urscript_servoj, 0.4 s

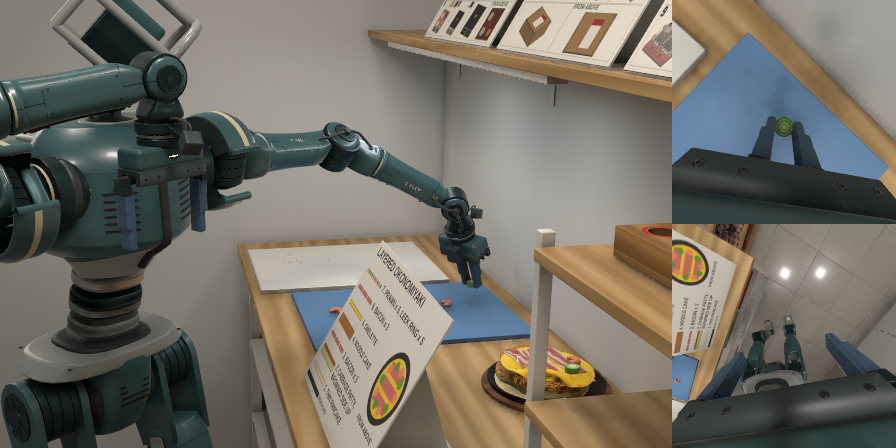R joints 127 43 -92 118 -55 97 -103, 323 -141 398, 0 0 -100, 0 -100 0, 110. L joints 77 88 -116 49 -79 45 -137, 258 818 66, 6 35 -93, 98 -18 -1, 24. Torso joints 486. Base. Camera 1221 -893 711, -60 76 -25, 78 62 0
servoj([2.2239, 0.7525, -1.6099, 2.0664, -0.9546, 1.6960, -1.7961]) # right
rq_move(0) # right
servoj([1.3401, 1.5365, -2.0250, 0.8498, -1.3731, 0.7866, -2.3848]) # left
rq_move(200) # left
set_torso([0.486])
set_base([0.000, 0.000, 0.0000])

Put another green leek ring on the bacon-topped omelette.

servoj([1.4350, 1.5500, -1.8944, 1.1148, -1.7159, 0.9681, -2.0530]) # left
rq_move(210) # left
set_base([0.000, 0.000, -0.0004])
